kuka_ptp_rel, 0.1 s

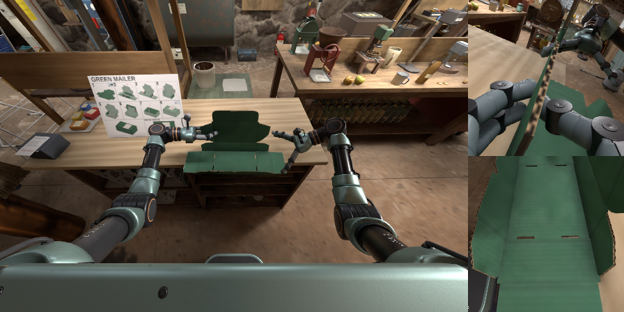R joints 28 19 77 74 -101 8, 550 -183 946, 1 82 -57, 100 1 3, 126, tips 0 -102 126, 12 102 129, -12 102 128. L joints 33 8 60 90 -87 22, 615 79 994, 13 -98 -11, -94 -16 31, 0, tips 0 -5 139, 12 -15 144, -12 -23 145. Torso joints 731. Base. Head 0 53. Camera 124 0 1485, 60 0 -80, 0 -100 0

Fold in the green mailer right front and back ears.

R: PTP_REL {A1 -0.79, A2 -0.55, A3 -0.99, A4 -0.76, A5 1.66, A6 -2.29}
